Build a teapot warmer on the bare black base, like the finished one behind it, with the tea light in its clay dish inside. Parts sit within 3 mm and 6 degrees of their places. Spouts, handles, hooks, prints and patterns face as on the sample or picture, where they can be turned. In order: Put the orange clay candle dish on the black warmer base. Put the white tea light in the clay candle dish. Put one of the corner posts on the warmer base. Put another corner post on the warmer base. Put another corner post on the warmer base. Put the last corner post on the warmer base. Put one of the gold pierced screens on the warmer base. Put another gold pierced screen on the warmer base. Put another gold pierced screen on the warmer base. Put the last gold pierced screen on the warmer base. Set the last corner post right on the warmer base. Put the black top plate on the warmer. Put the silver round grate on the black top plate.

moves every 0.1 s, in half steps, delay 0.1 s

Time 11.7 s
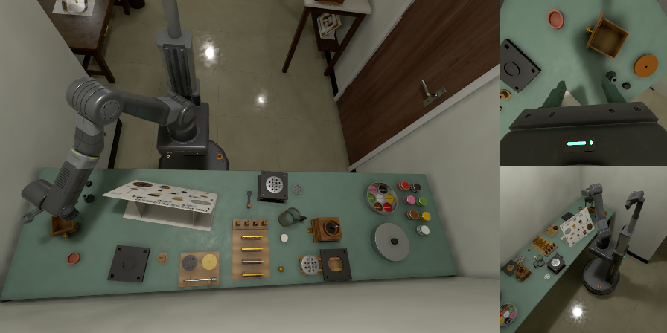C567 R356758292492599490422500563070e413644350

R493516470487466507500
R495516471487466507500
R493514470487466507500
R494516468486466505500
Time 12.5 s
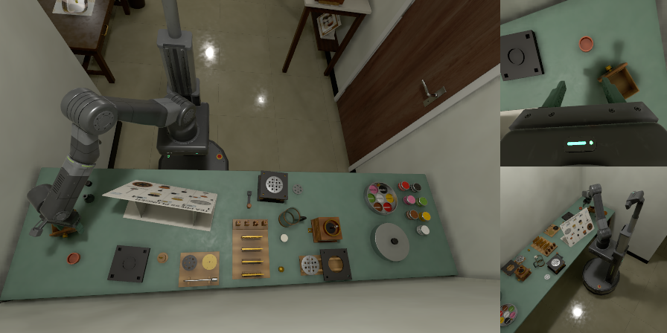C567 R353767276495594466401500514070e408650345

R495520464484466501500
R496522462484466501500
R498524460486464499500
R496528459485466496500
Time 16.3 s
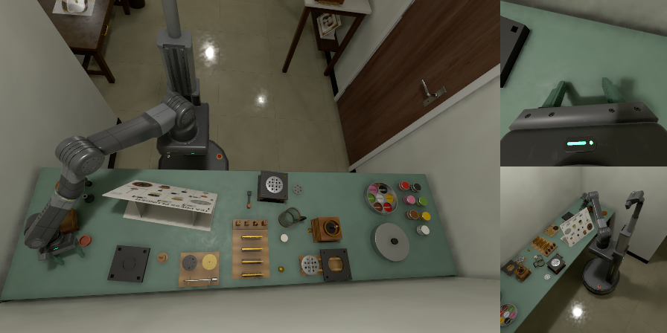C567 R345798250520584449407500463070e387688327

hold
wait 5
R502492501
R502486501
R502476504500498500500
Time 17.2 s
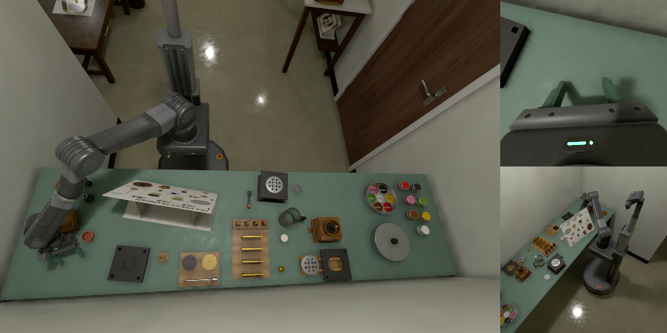C567 R345797249520584449407500463070e387688327

R504468508500494500500
R509462522500488500500
R515462537500480500500
R518468546500472500500
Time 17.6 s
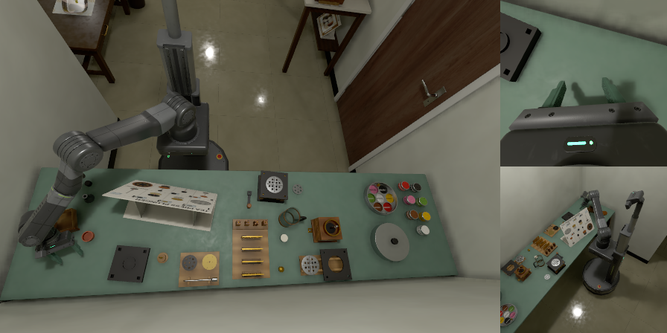C567 R346791253524584451410500456070e388683329

R519476550500468500500
R520484553500468500500
R519492555500468500500
R520504553500468500500
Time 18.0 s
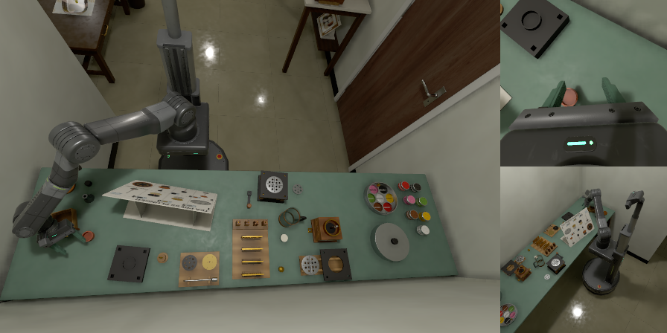C567 R350786264534584458423500436070e387678334

R518512549500472500500
R514518538500480500500
R512522527500486500500
R509516514500492500500
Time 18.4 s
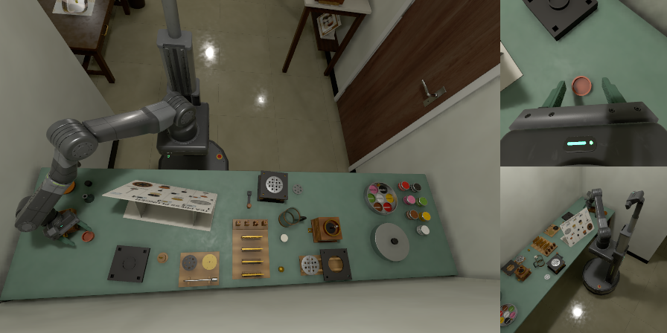C567 R353790274542584466437500422070e384678336

R505508506500496500500
hold
hold
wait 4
R502498501
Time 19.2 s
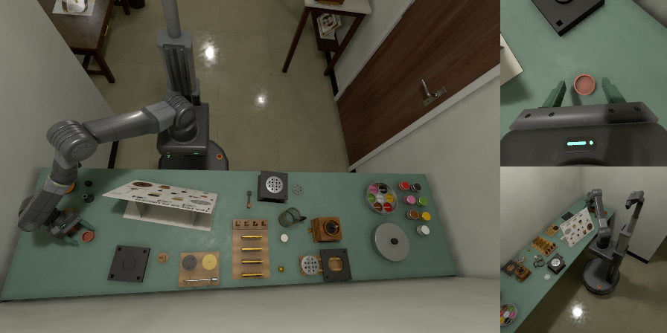C567 R354792274543584466438500421070e384679336

hold
R503502500
R503508500
R504516498
R507522498
R506520499
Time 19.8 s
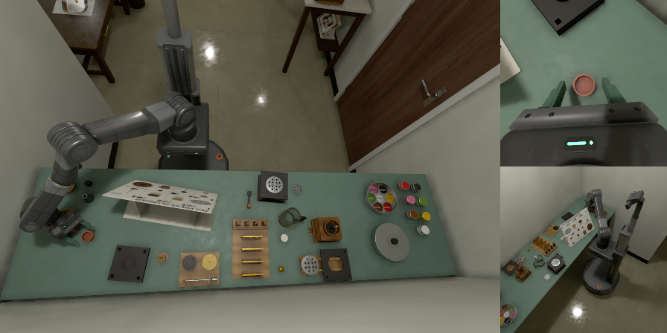C567 R354795274543584466438500421070e384681334

R504514501
R503508500
hold
hold
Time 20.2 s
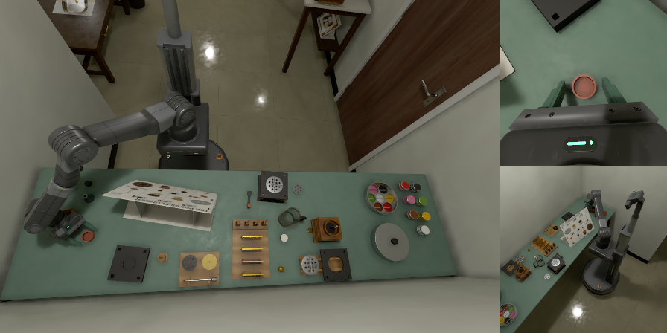C567 R355798273543584466438500421070e383683334

hold
R500496503500500500472
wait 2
R503498502
hold
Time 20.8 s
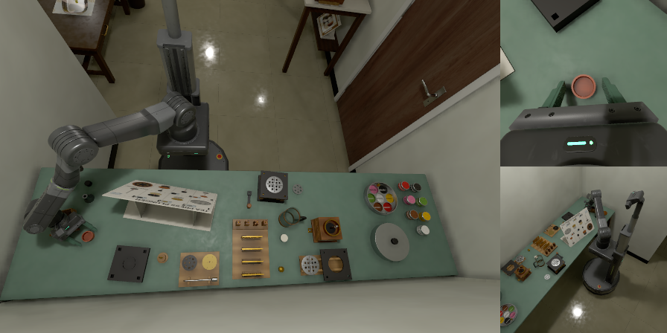C567 R355798273543584466438500421062e383683334

hold
R502496501
R502492501500500500495
R504484501
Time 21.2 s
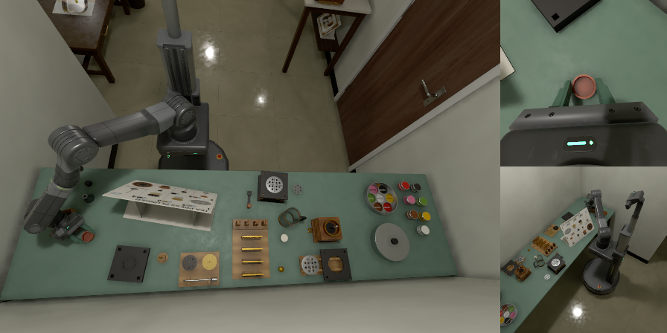C567 R355798273543584466438500421046e384683334

R510474497
R523464490500504500500
R540458478500508500500
R557456468500510500500
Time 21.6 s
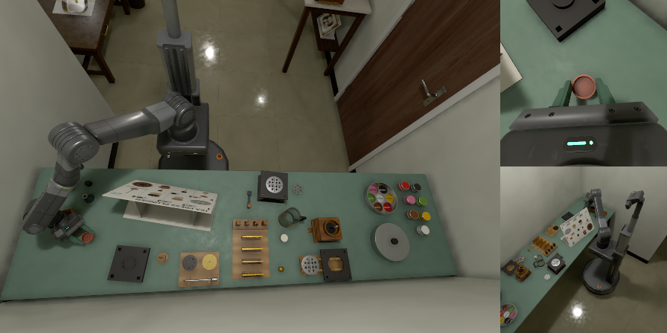C567 R358791271542584466437500423045e386678334

R572460459500514500500
R582468455500518500500
R588482451500520500500
R589492450500520500500
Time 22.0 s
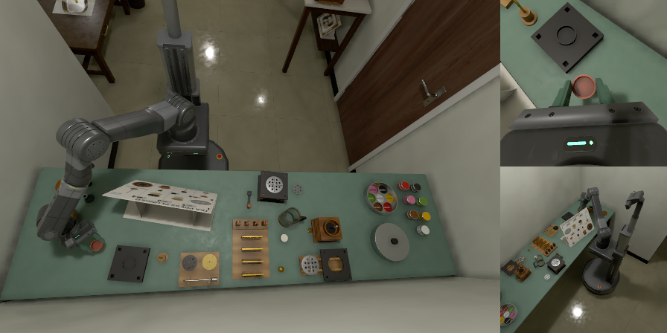C567 R375784262538584461428500431045e397669332

R587500449500520500500
R585504452500518500500
R580504455499516502500
R568504464497512500500
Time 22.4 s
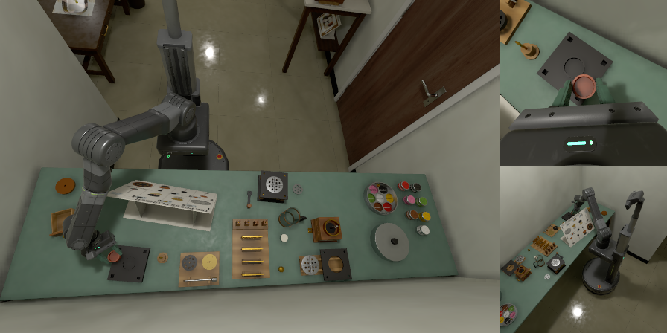C567 R394785250532584456419500442045e411665327

R552508475498508499500
R533510483
R516508492500502500500
R506504499
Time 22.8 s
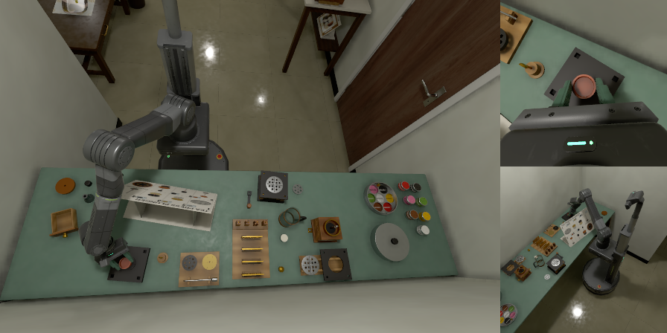C567 R404787244529584454416500446045e418666324

hold
hold
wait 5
R503506500
R504512498
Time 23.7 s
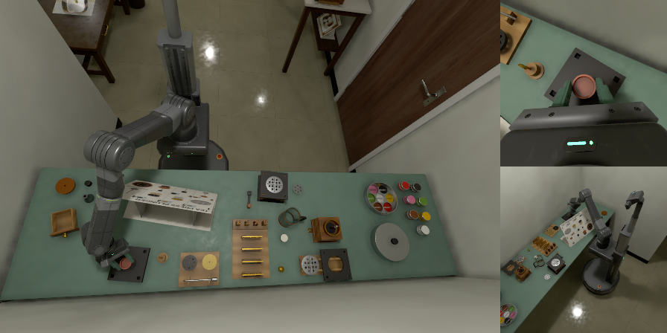C567 R404788244529584454415500447045e418666323

R504514498
R503512502
R502512504
R500512503
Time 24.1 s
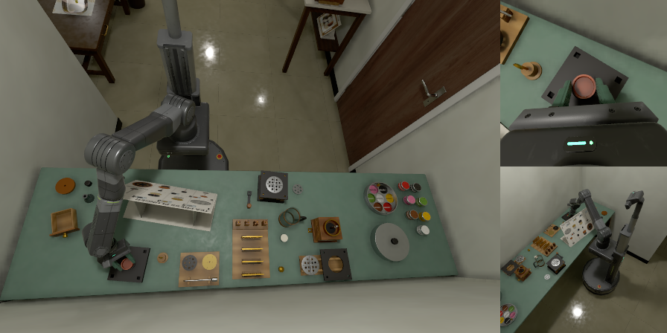C567 R404791244529584454415500447045e418668322

R502510501
R502508501
hold
hold
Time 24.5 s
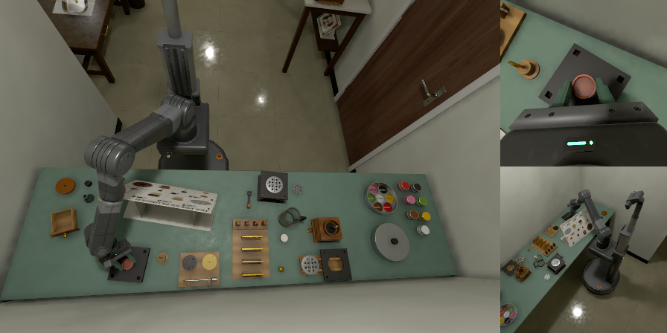C567 R404793244529584454415500447046e418670321

R502502501500500500514
hold
hold
hold
hold
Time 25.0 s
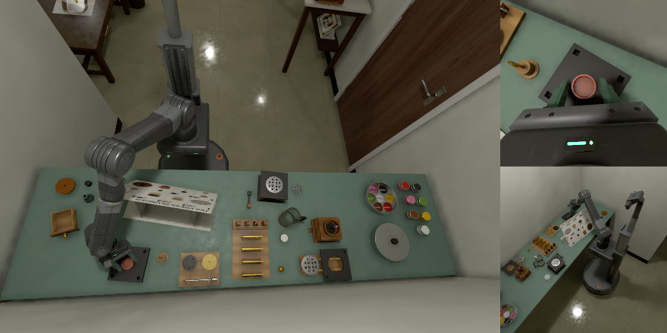C567 R404794244529584454415500447060e418670321

hold
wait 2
R502490501
R503482502
R505468504
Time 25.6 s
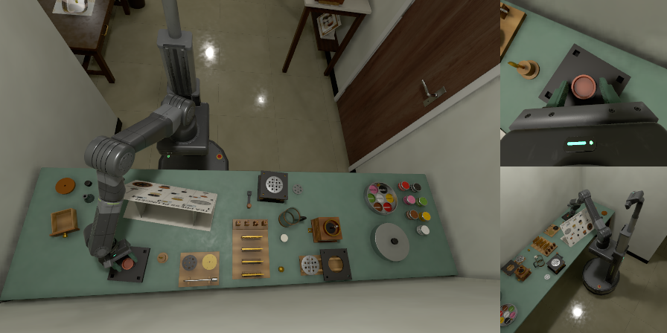C567 R404793244529584454415500447060e418670321

R509454504500498500500
R528440503500494500500
R552438505500490500500
R578448507498488499500
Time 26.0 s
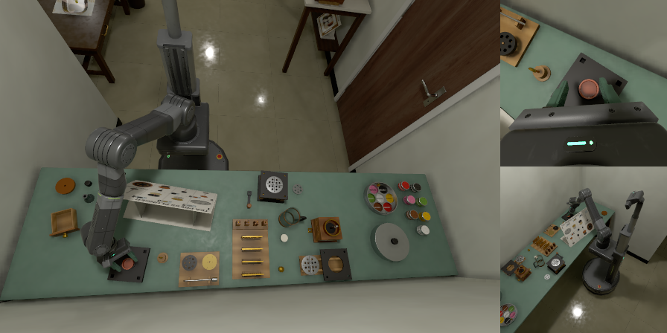C567 R408782244531584455417500444060e421663325

R594462509497486500500
R605476510498484499500
R610484511498482499500
R611490512498480499500
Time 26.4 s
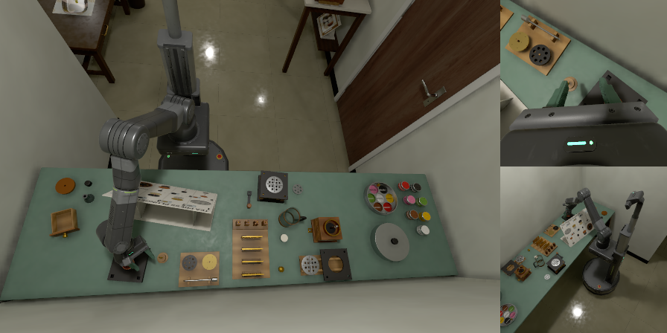C567 R430775246536583458424500435060e431656328

R611492512498478499500
R610496511498478499500
R610498511500478497500
R613496511500476497500
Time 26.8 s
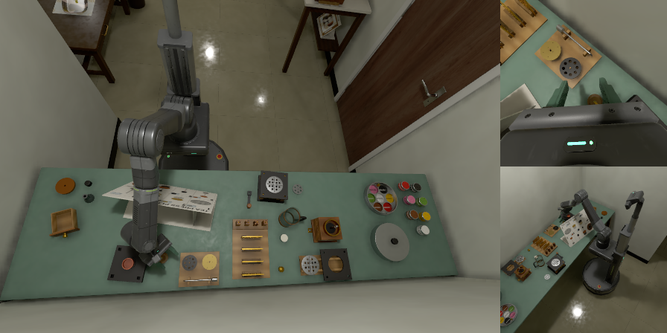C567 R454774249543582463435500424060e443653329

R613496511498474496500
R611498512498474496500
R609500513498476499500
R609500513498476499500
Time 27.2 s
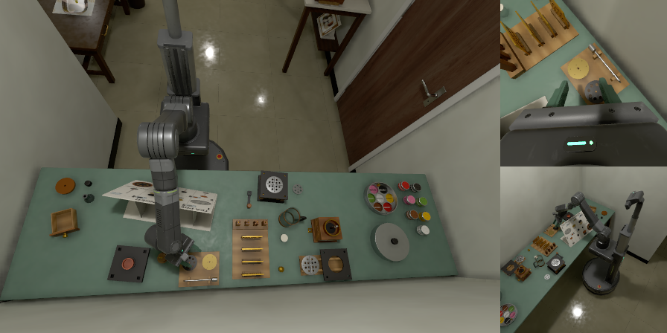C567 R480774251551581472451500413060e454654328

R610500514500474497500
R609500516498474496500
R608502517498474496500
R608504517500474497500
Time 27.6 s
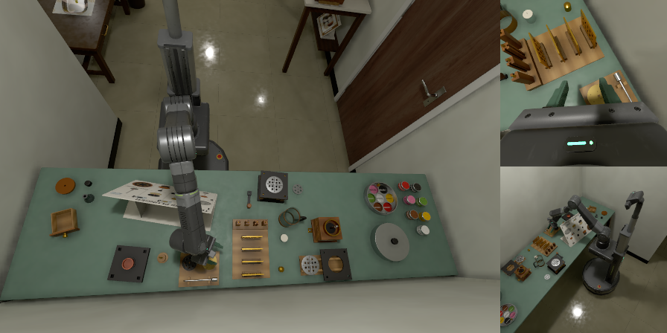C567 R504774254557580481469500405060e466656328

R608504517500474497500
R607506522500476497500
R606508523500478497500
R605510525500478497500
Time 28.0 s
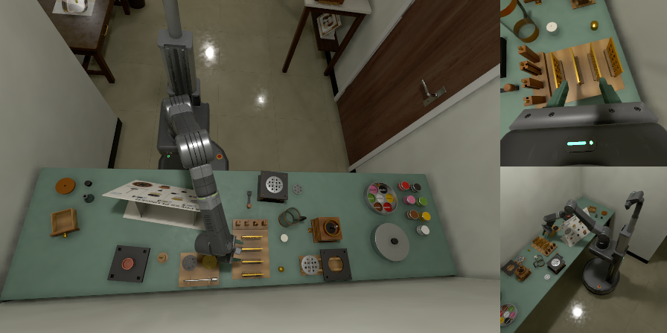C567 R529776258561579493488500401060e478661327

R605512525500478497500
R602514528501478496500
R601516529501480496500
R600520531500482497500
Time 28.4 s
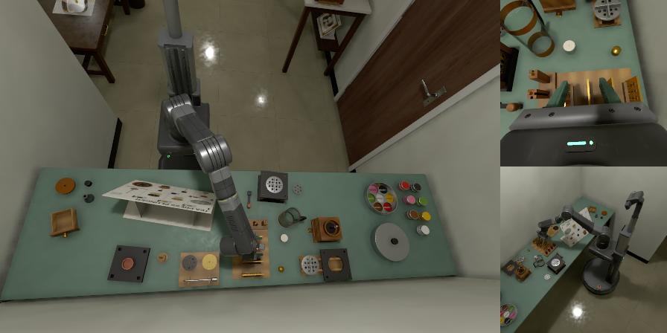C567 R555780265562578505507501400060e494670327

R598522533500484497500
R593522533500486497500
R582522530500488497500
R565522524498492499500
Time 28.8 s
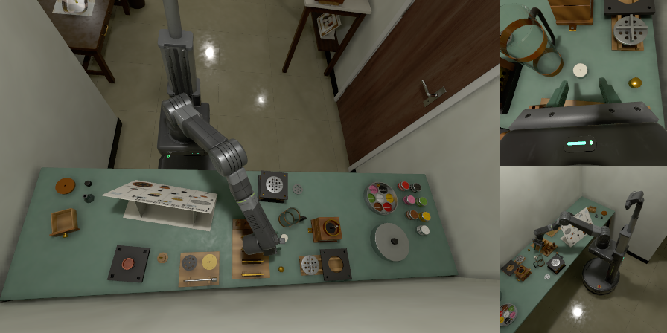C567 R574785271562577512518501402060e504677328

R547520518498496499500
R526512512
R509506504501498498500
R502500501
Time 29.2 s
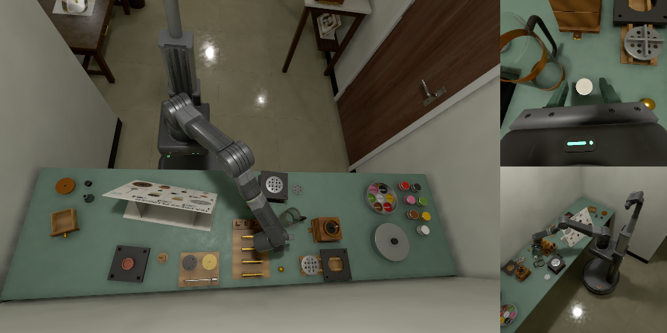C567 R583789274562577513521500402060e510683330

R499498502
hold
hold
hold
hold
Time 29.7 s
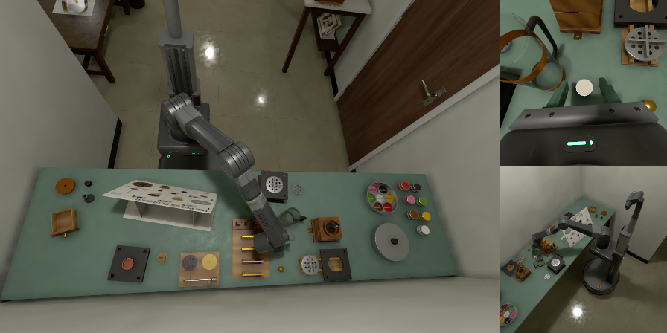C567 R584789274563577514521501402060e511684329

R496498502
hold
R496498502
hold
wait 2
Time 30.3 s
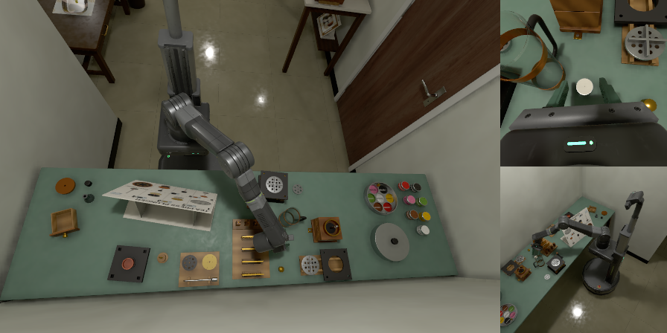C567 R583789274563577514521501402060e510684329

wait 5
R499506502
R502514501
R503522502
R505526504
R503520502
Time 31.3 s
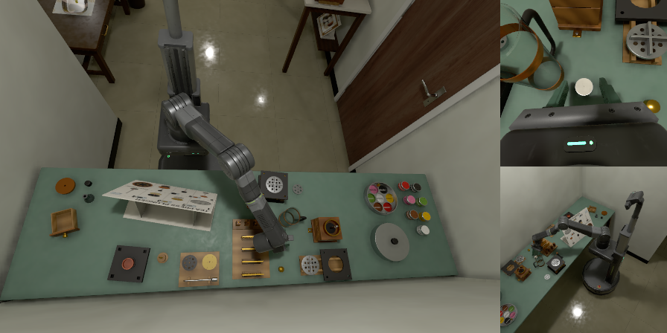C567 R584793274563577514521501402060e511686328

R500510503
R499502502
hold
R499498502
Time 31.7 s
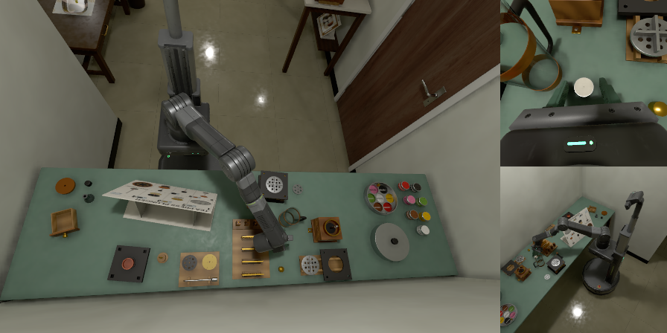C567 R584796274563577514521501402060e512689328

hold
R499498502500500500476
hold
hold
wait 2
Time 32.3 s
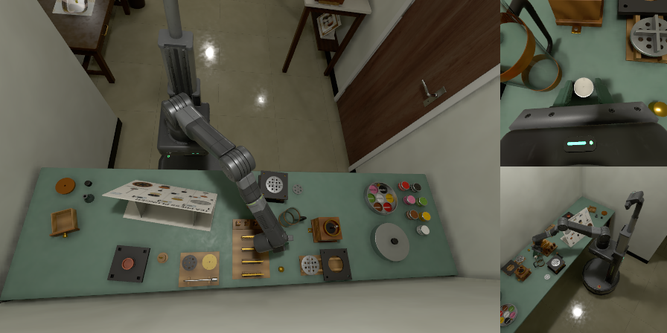C567 R585796274562577514521501402037e512689328

hold
R498496503
R498492503
R497488500
R491480498498502499500
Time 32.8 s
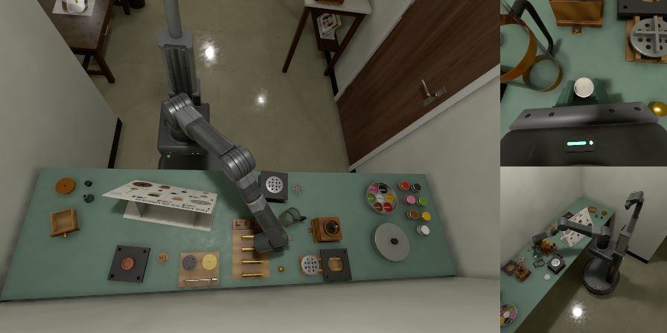C567 R585795274563577514521501402037e512688328

R482472497
R463464492500504500500
R445456486500506500500
R427450480500508500500
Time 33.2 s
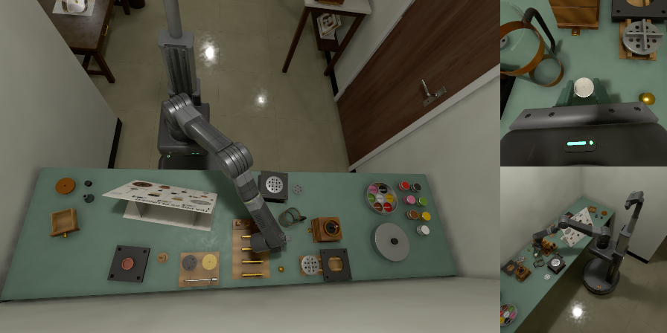C567 R579789273563577512519500402037e509683329

R417446480500510500500
R411448477500512500500
R409450478500514500500
R406454478502516501500
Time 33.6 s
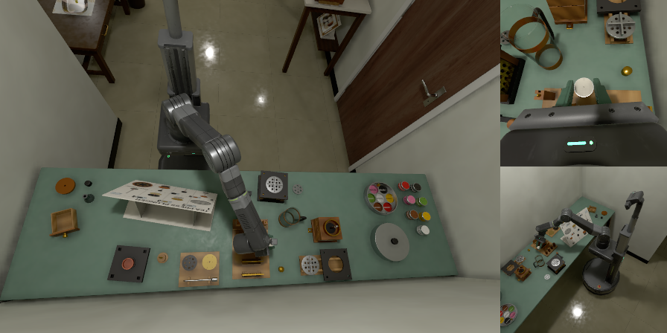C567 R561778267564577506510500401037e498671329

R403458479502516501500
R403462479500516500500
R400466479500518500500
R399470481500518500500
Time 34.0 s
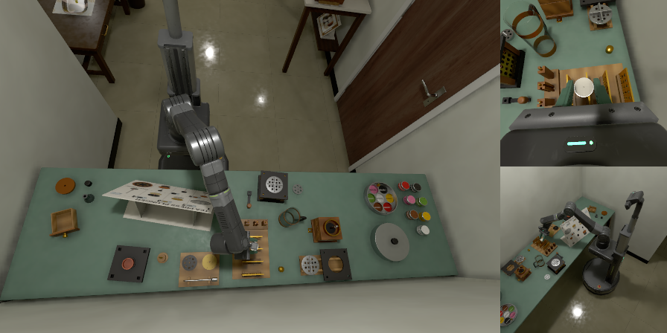C567 R539769262564577499497500400037e485661330

R398474482500518500500
R397478484499520502500
R395482485499520502500
R395486485500520500500
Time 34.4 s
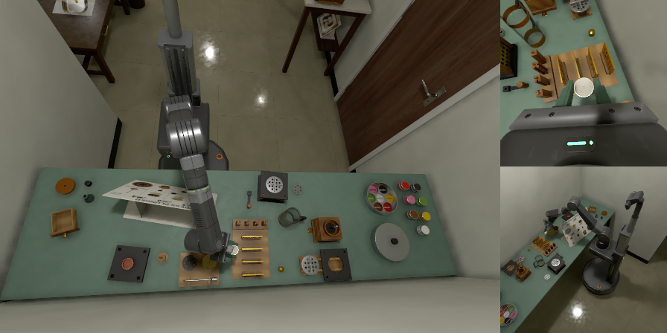C567 R516764258563577489482500402037e472654331

R393490486500520500500
R394494487500520500500
R396498488500522500500
R394500487500522500500
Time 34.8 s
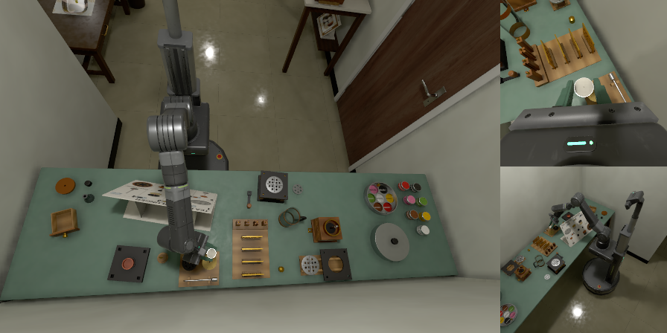C567 R493762254561576479467500406037e460650332

R393504488500520500500
R393508488499520502500
R395510490500520503500
R395512492502518501500
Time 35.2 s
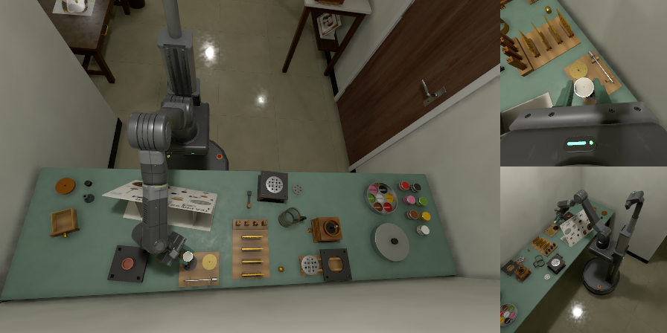C567 R469764251556577469452500412037e449649332

R396514491500518500500
R396518491500518500500
R396520491500518500500
R396524491499518502500
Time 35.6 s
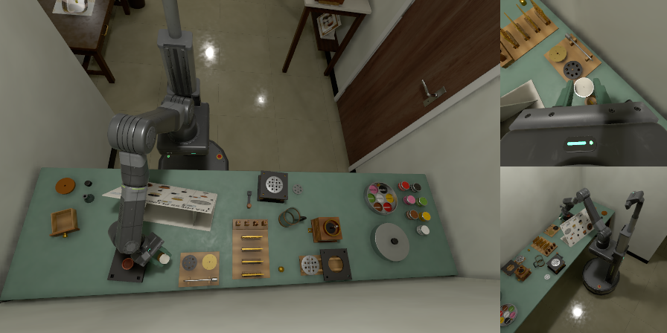C567 R445768249552577462441501420037e437652331

R398526492499516502500
R400530492500514500500
R403532491500512500500
R408534492499512502500
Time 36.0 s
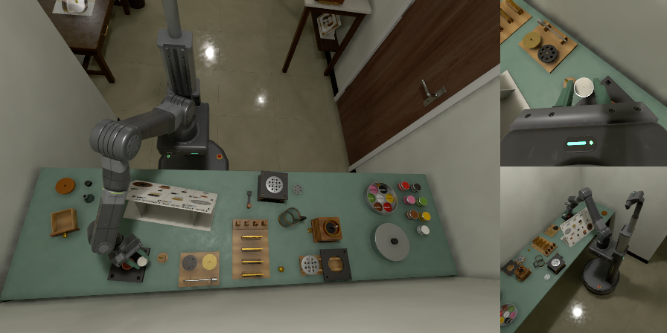C567 R422774246547577456432501427037e425658328

R419536494499510502500
R440534497500508500500
R461530498
R483520499
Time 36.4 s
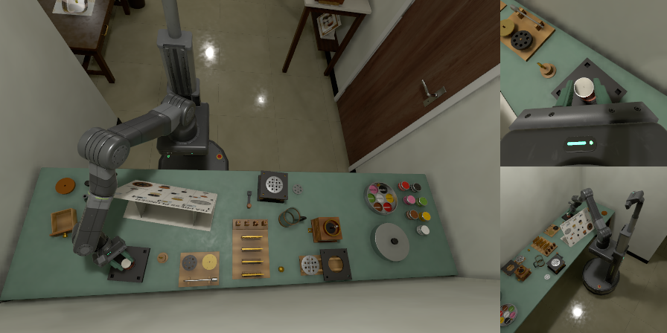C567 R406782244544577453427501432037e415666325

R494510501499502502500
R499500502
hold
hold
